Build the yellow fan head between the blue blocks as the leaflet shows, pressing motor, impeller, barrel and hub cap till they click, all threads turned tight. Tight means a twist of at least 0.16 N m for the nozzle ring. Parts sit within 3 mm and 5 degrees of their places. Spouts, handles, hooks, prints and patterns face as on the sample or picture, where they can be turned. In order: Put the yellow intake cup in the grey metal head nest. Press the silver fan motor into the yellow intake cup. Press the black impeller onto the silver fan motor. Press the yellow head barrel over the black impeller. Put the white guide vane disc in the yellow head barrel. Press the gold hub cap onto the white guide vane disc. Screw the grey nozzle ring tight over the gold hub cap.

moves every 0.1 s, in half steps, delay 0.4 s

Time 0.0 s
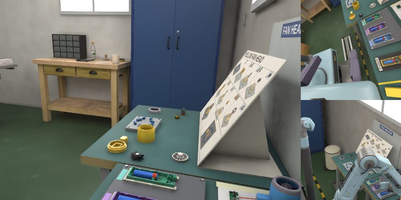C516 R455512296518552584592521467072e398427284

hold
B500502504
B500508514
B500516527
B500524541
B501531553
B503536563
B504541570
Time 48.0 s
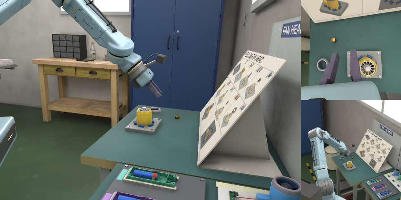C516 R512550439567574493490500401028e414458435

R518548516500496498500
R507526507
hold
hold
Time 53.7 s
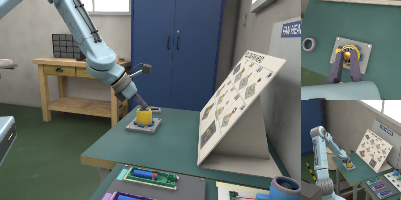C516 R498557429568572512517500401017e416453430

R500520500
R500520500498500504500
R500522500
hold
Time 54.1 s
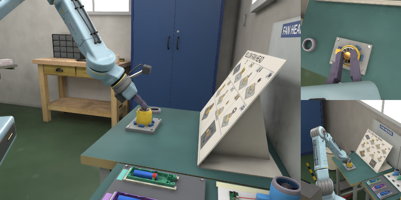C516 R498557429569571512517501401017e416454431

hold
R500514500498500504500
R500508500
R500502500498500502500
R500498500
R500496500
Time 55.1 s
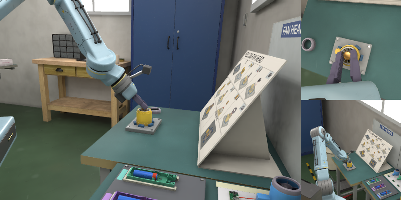C516 R498557429568572512517500401017e416454431

hold
R500502500
R500506500500500500510
R500504500500500500507
hold
R500500500
hold
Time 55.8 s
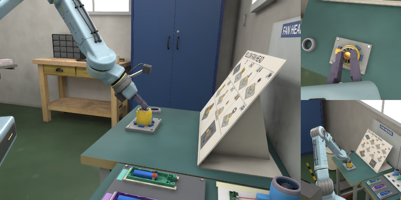C516 R498557429568572512517500401017e416453431

hold
hold
R500496498
R500488498
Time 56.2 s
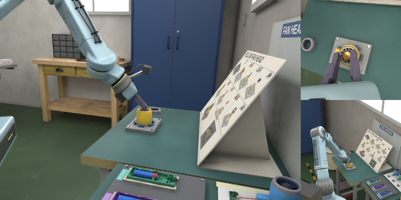C516 R498557429568572512517500401024e416454431

R500476498
R502468502500500504500
R504470515498500516500
R509476529497500526515
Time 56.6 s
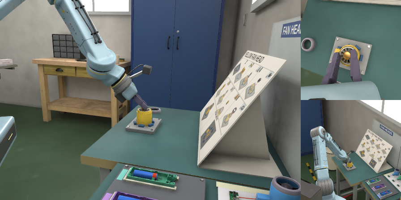C516 R498557429568572512517500401024e416454431

R515480546495500532500
R516488560492498533528
R518498570494498536500e567512455
R518508576494500538512
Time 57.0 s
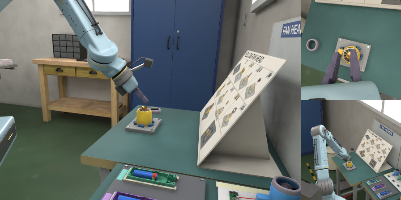C516 R498551430565576511517500401024e416448424

R515520580494500538500
R516532576496500538500
R517548568496500538500
R514560558494498536500
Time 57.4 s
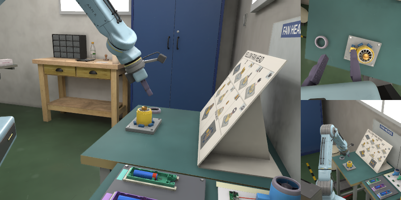C516 R502549442545589508518499402054e428445412

R509562543495498530500e563592517
R507552527498500522500e551576508
R505536513498502514500e532550503
R499520506499500506500e516524502
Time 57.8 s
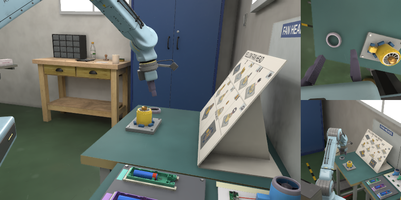C516 R505555458518598504518500402061e443460414

R500506502500500502500
R500502498
hold
hold
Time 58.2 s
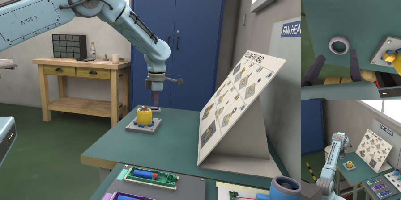C516 R507566465501600500519500402061e453476417

R502506500
R504514500
R504524502
R502530504
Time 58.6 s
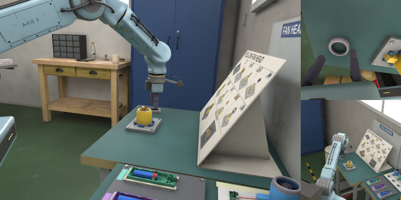C516 R507567465500600500519500402061e454477417

R500526504
R500514502
R500506502
hold
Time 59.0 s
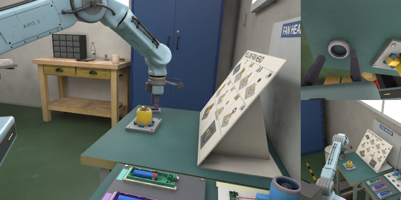C516 R507570466500600500518500402061e455479417

R500500500
R500500498500500500486
hold
R500500500
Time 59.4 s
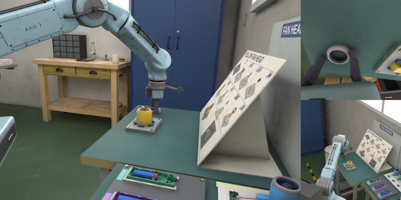C516 R507574466500600500518500402061e455481418

hold
hold
hold
R500500500500500500494
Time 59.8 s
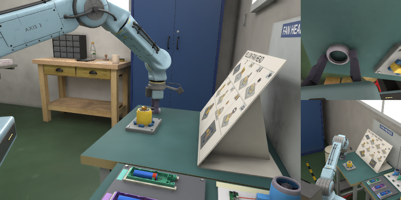C516 R507574466500600500518500402051e455481418

hold
hold
R500494500
R498484498
R497460490500502500500
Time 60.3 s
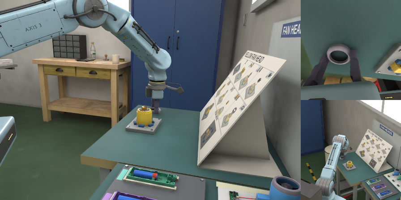C516 R507574466500600500518500402051e455481418

R494438479500506500500
R486424458500510500500
R481424436500514500500
R477436417500516500500
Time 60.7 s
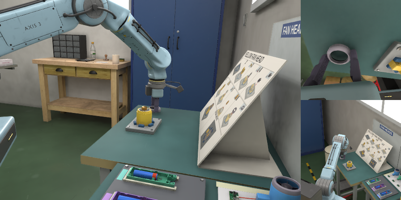C516 R507572466500600500518500402051e455480418

R474452405500516500500
R471472398500516502500
R471488398500516502500
R474500409500516500500
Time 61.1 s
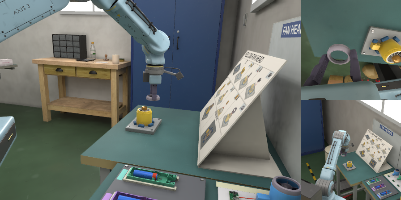C516 R504556455500600501510501401051e451466411

R478508427498514500500e483472472
R487508454498510500500e489486487
R495506475e495494493
R497502490500502500500
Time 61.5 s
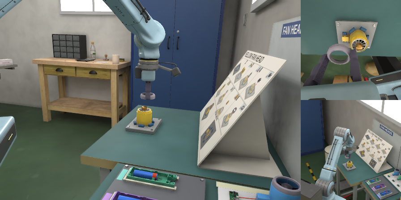C516 R498551433500600501498501400051e445451397

hold
hold
hold
R502506502
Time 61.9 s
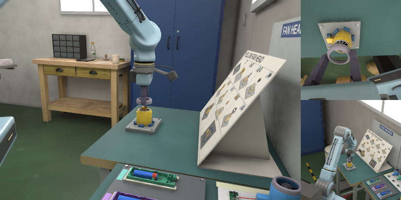C516 R495552424500600500492500400051e443447393

R504514502500500502500
R504520502
R502522500
R500520500
R500518500
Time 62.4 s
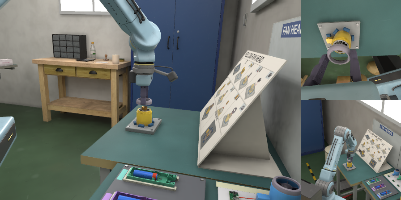C516 R495553425500600500492500400051e443447393

R500514500
R500510500
hold
R500502500
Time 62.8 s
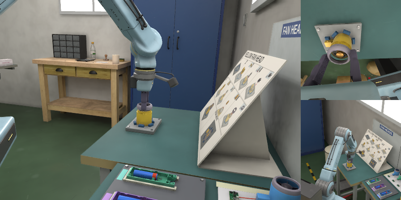C516 R496557425499600500492500400051e445450394

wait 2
R496502502500518500500
R492504503500538500500
R487504505500558500500
R485504506500576500500
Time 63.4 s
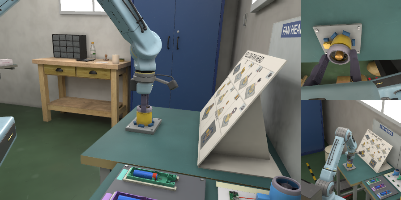C516 R496559425500600500492500400051e446451394

R483504512500596502500e473498545
R482504516500608502500
R486504521498610500500
R489504523498612500500
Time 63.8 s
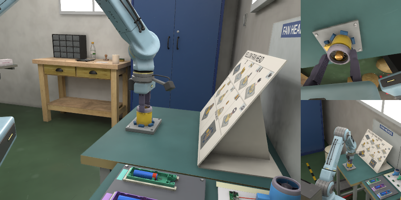C516 R494559425500600500467500405051e444450396

R495504526500612500500
R501504526500612500500e476520556
R505504525500612500500e477526560
R511504525500612500500e480528556
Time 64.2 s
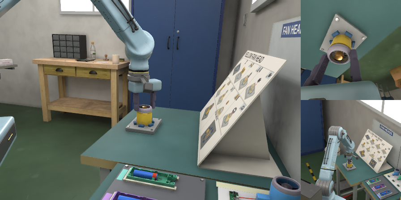C516 R491559428500600500411499454051e438449406

R516504522500610500500e484532551
R520504518502612500500e487536549
R523504515502612500500
R525504509500612500500
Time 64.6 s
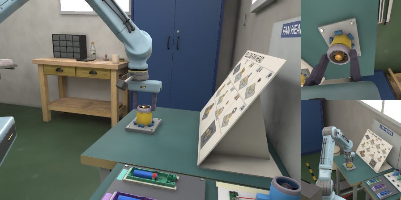C516 R490559433499600499406500535051e432453418

R526504505500612500500
R526504499500612498500e495546542
R525504495500612498500e498548540
R523504490500610500500e500546534
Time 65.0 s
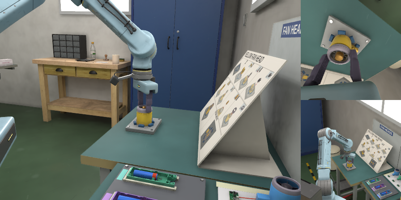C516 R494559436499600500463500593051e429460428

R520504486502610498500e501544530
R516504482502612498500e499546528
R513504477500614498500
R509504477500612500500
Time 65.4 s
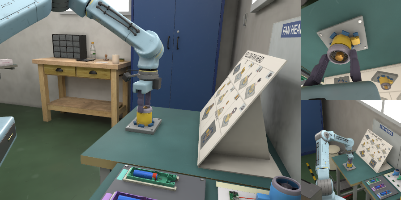C516 R499559436499600499545501589051e428469436

R503504476500612498500
R497504475500612498500e491546527
R490504479500610498500e489550529
R486504480500612500500e485552529
